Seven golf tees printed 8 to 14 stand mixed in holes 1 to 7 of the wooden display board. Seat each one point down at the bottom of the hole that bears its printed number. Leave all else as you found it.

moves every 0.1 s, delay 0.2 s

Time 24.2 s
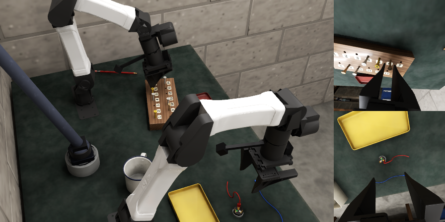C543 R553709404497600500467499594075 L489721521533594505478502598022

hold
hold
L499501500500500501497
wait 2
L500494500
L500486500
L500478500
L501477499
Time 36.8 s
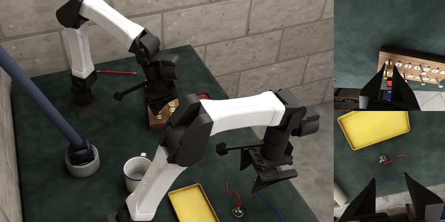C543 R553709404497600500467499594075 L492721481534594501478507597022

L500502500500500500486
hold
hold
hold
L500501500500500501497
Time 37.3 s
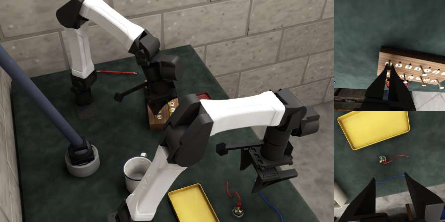C543 R553709404497600500467499594075 L492721481533594501478507597010

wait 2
L499494499
L499487499
L500479500500500500500
L501476501
L508481505
L514490511501501500500
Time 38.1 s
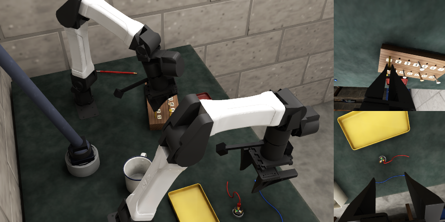C543 R553709404497600500467499594075 L493715481533594501478507597010

L514496526502500501500
L510499538
L507500547502499502500
L506501546502500502500
L509502537502500502500
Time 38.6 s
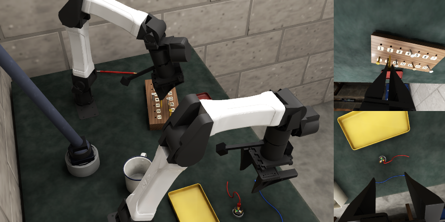C543 R553709404497600500467499594075 L498712493532595503478504597010

L512503524
L510504513
L506503504
L503502500
hold
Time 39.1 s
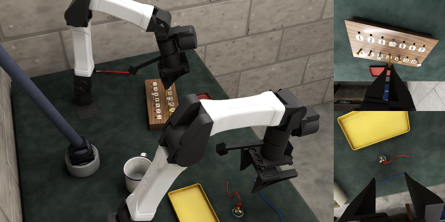C543 R553709404497600500467499594075 L503714507530595506478501598010

L502501500
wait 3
L501503500499500501500
L501505500
L501507500499500501500
L500508500
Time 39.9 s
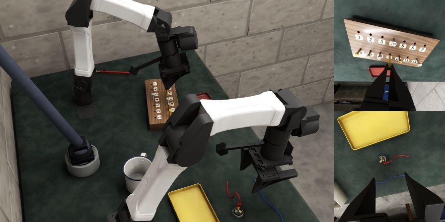C543 R553709404497600500467499594075 L503714507530595505478501597010

L499513500
L499516500
L499516501
L499513501
L499508500
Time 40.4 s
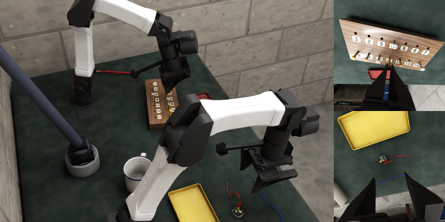C543 R553709404497600500467499594075 L503719507530595505478502597010

hold
hold
L499503500499500501512
hold
hold
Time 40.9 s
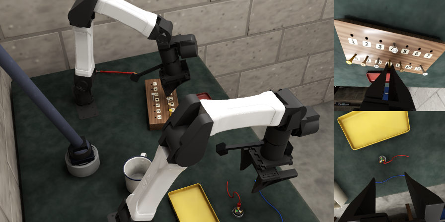C543 R553709404497600500467499594075 L503722507530595505478502597010

hold
L499496500
L498486501
L494480500500500499500
L486482498500500497500
L477489497500500496500
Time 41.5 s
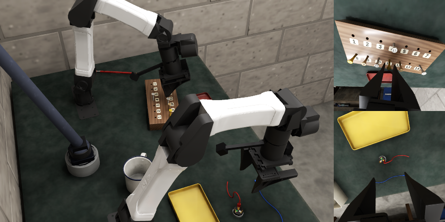C543 R553709404497600500467499594075 L503720507528596505477502597022

L471497496500501497500
L474503497500501498500
L485505499
L495504499
L499502499
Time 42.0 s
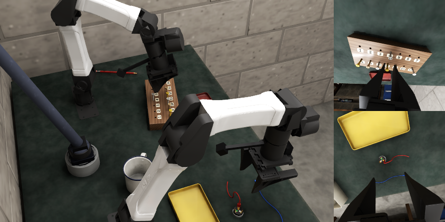C543 R553709404497600500467499594075 L492715506533594504478503598022

L499501499
hold
hold
hold
L500507500
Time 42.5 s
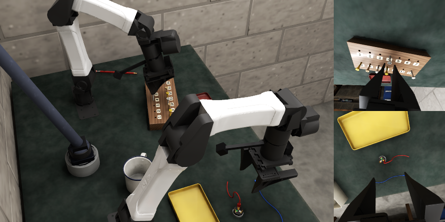C543 R553709404497600500467499594075 L491717505533594504479503598022

L500513500
L500514500500499500500
L501510500
L500506500500500500500
hold
hold
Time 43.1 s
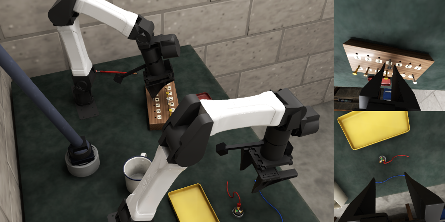C543 R553709404497600500467499594075 L491721505533594504478504597022

L500501499500500500486
hold
hold
hold
hold
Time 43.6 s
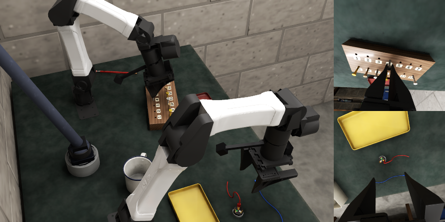C543 R553709404497600500467499594075 L491721505533594504478504597010

L500501500500500500497
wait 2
L500495500
L500487500
L500478499
L501475501500500500500
L507481508
L514489515
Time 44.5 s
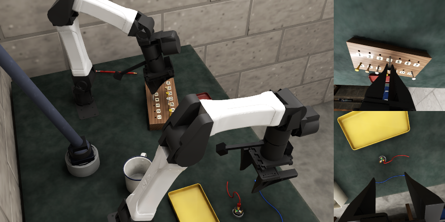C543 R553709404497600500467499594075 L491715505533594504478504597010

L518496528501500501500
L519499537501500503500
L516501535
L513503526500500502500
L508504515
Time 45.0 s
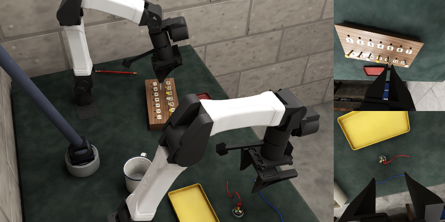C543 R553709404497600500467499594075 L499712519531595505478502598010

L506504507
L503503503
L502502501
hold
hold
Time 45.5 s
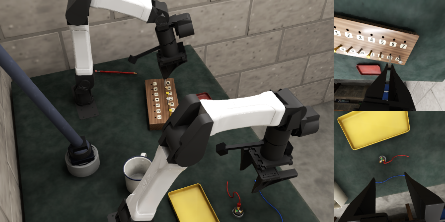C543 R553709404497600500467499594075 L502714523530595505478502598010

hold
L501503500
L501506501
L500508501
L500510500
L499513500
L499516500
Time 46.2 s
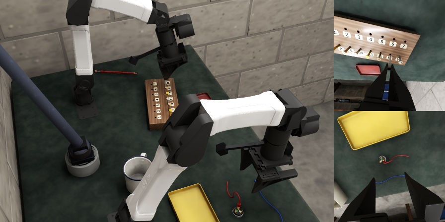C543 R553709404497600500467499594075 L502715523531595505478502598010

L499516500
L499513500499499501500
L499508500
hold
hold
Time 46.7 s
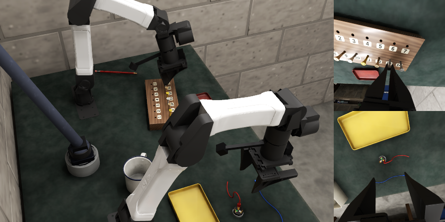C543 R553709404497600500467499594075 L502722523530595505478502597010

L499504500500500501512
hold
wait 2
L499500500
L499496501
L499490501
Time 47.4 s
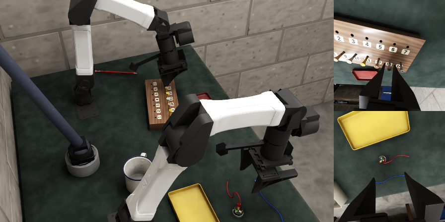C543 R553709404497600500467499594075 L502722523530595505478502597022

L501485500
L500477501500500499538
L495468499
L489465497
L485471497
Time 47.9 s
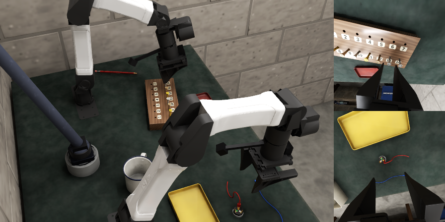C543 R553709404497600500467499594075 L500713523529596505478502597050

L487481497
L493491497
hold
hold
hold
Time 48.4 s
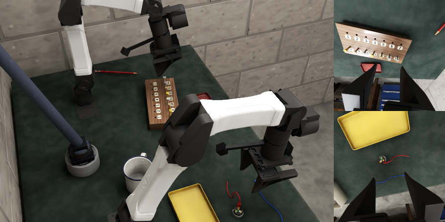C543 R553709404497600500467499594075 L496706522529596505478502597060

hold
hold
hold
hold
hold
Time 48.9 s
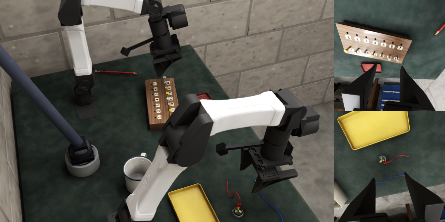C543 R553709404497600500467499594075 L496706522529596504478502597060

hold
hold
hold
hold
hold
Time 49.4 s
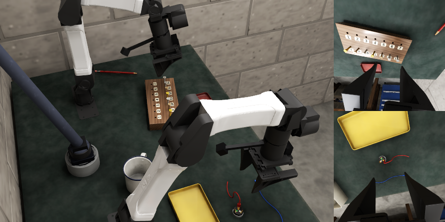C543 R553709404497600500467499594075 L496706522529596504478502597060

done
